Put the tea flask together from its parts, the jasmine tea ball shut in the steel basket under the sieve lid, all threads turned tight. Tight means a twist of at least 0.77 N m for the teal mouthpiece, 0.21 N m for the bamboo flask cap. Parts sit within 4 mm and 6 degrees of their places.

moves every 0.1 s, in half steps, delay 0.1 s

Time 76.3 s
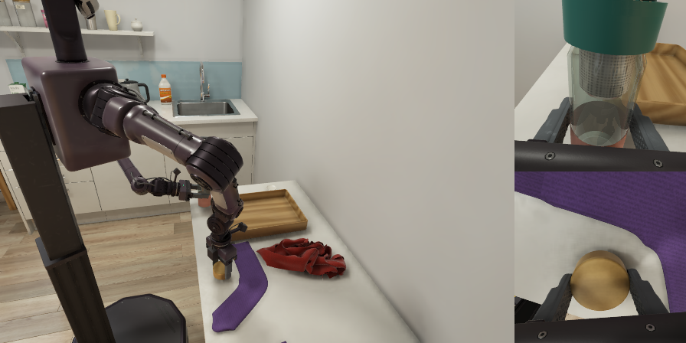C528 R477691423500600500569500428061e480563375 L449679527593525527528500404060e337612538

R487444552500464500500
R482444569500452500500
R479448585500444500500
R476450593499438502500e537500574
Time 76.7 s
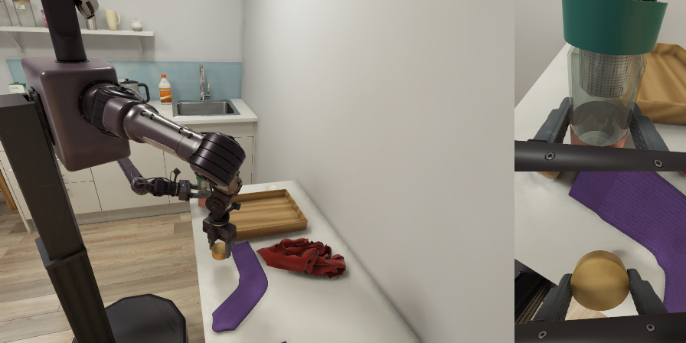C528 R474679436501600500588500452061e481561377 L449679527593525527528500404060e337612538

R476450593499438502500
R478450592500438500500
R476450593500438500500
R476450593500436500500
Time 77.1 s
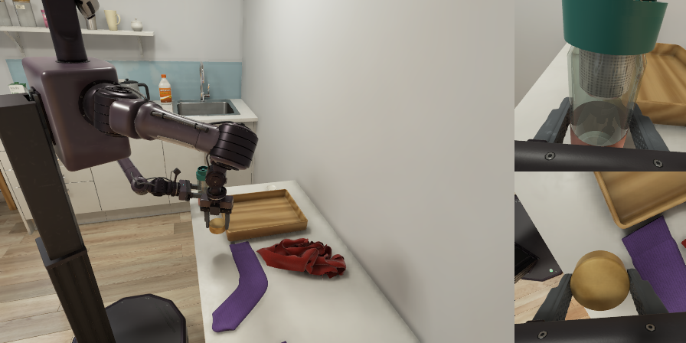C528 R469668456500600500600500499061e488561393 L449679527593525527528500404060e337612538

R477450594500436500500
R477450594500438500500
R476450593500438500500
R476450593500438500500e494474598
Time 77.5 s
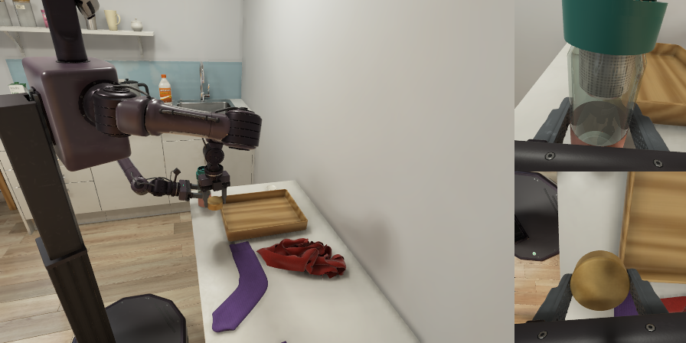C528 R464657477500600500589500546061e491559413 L449679527593524527528500404060e337612538

R477450591500438500500e489466596
R477450591501438498500
R476452593500436500500e475460590
R471458591500436500500e467450590
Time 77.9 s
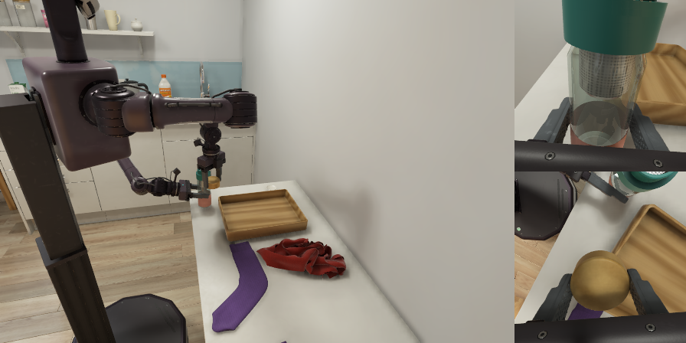C528 R459647498500600500556500583061e489552434 L449679527593524527528500404060e337612538

R465466589502438501500e457462590
R461478582500440500500
R457492574501444498500
R459502560503454500500
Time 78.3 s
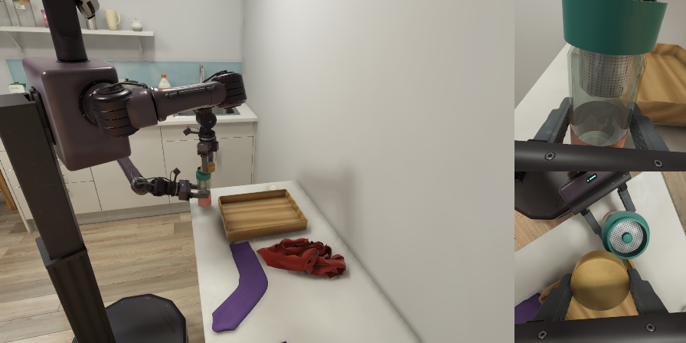C528 R451640518500600500512500599061e480543453 L449679528593524527528500404060e337612538

R466510542502468501500
R479510524500480500500
R491508508
R498504499
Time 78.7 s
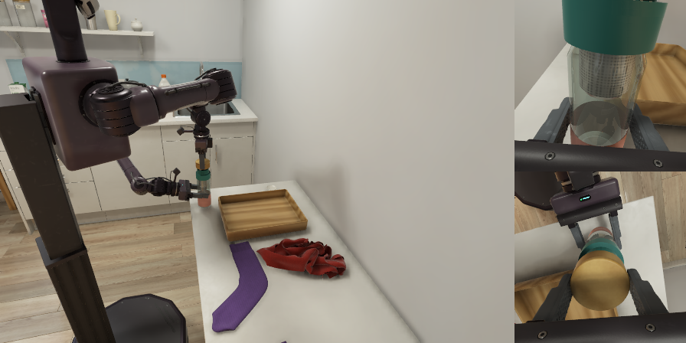C528 R445642527500600500490500599061e472544464 L448679528593524527528500404060e337612538

R501500496502500501500
hold
hold
hold
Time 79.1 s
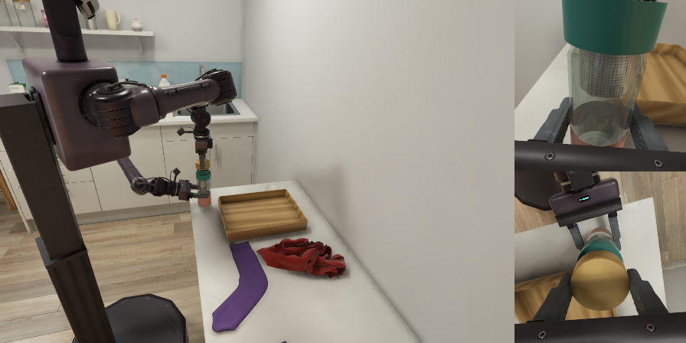C528 R445643527500600500489500599061e472544464 L449679528593524527528500404060e337612538

hold
hold
R501500496
R502500494
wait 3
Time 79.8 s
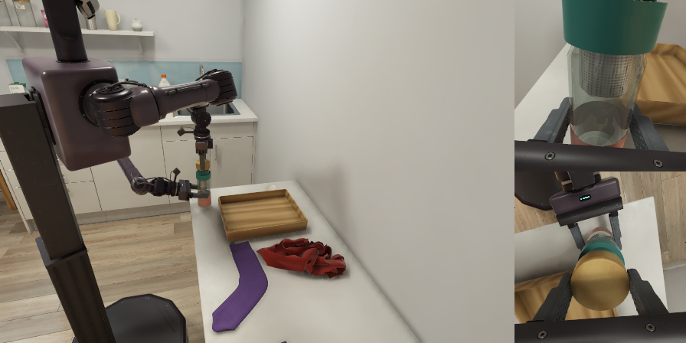C528 R445643526499600500490500599061e472544463 L449679528593524527528500404060e337612538

R497500497
R497504497
R497508497
R498510499
R500510497
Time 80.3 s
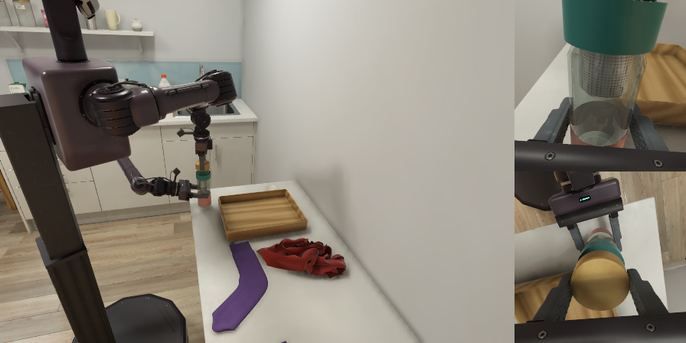C528 R445645526499600500489500599061e472545464 L449679528593524527528500404060e337612538

R500508497
R500508497
R500508497
R500508497
